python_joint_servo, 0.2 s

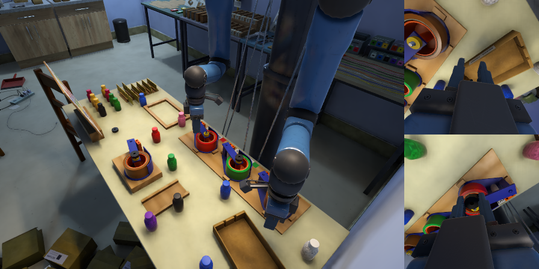R joints -32 -19 130 0 -112 63, 273 -97 107, 0 -1 -100, -52 -85 1, 29. L joints 26 -8 118 0 -110 94, 346 345 91, 0 0 -100, 87 50 0, 29. Torso joints 748. Base. Camera 701 482 694, -47 -59 -66, -78 62 0
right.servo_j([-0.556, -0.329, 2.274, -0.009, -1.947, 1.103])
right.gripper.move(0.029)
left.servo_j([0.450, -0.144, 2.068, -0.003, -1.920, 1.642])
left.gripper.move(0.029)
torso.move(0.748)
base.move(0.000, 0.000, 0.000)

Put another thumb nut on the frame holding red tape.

right.servo_j([-0.698, -0.379, 2.298, -0.001, -1.917, 1.116])
right.gripper.move(0.000)
left.servo_j([0.450, -0.144, 2.067, -0.003, -1.920, 1.642])
